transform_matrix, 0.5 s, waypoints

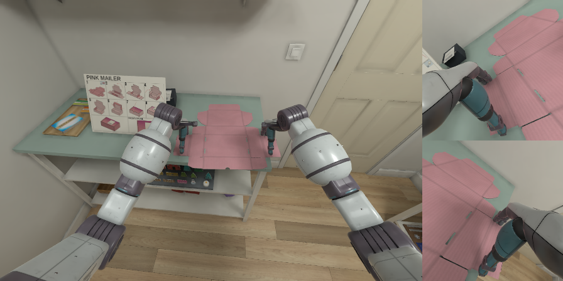R 803 -213 828, -11 -1 -99, 99 9 -11, 119, tips 21 -14 152, 30 130 153, 6 130 155. L 767 209 828, -11 -1 -99, -99 -10 11, 119, tips 21 14 152, 30 -130 153, 6 -131 154. Base. Head 6 47. Camera 171 8 1485, 68 7 -73, 10 -99 0
right matrix: -0.090 0.990 -0.111 0.803 0.996 0.089 -0.012 -0.213 -0.002 -0.111 -0.994 0.828; gripper: 0.119; thumb: 0.021 -0.014 0.152; index: 0.030 0.130 0.153; middle: 0.006 0.130 0.155
left matrix: 0.098 -0.989 -0.114 0.767 -0.995 -0.097 -0.008 0.209 -0.004 0.114 -0.993 0.828; gripper: 0.119; thumb: 0.021 0.014 0.152; index: 0.030 -0.130 0.153; middle: 0.006 -0.131 0.154
base: 0.000 0.000 0.000
head: 0.101 0.818

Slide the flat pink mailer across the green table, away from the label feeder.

right matrix: -0.032 0.991 -0.131 0.723 0.999 0.031 -0.005 -0.210 -0.001 -0.131 -0.991 0.825; index: 0.030 0.130 0.154; middle: 0.007 0.126 0.155
left matrix: 0.038 -0.991 -0.131 0.709 -0.999 -0.037 -0.009 0.214 0.004 0.131 -0.991 0.825; index: 0.030 -0.130 0.154; middle: 0.006 -0.128 0.155
head: 0.097 0.816
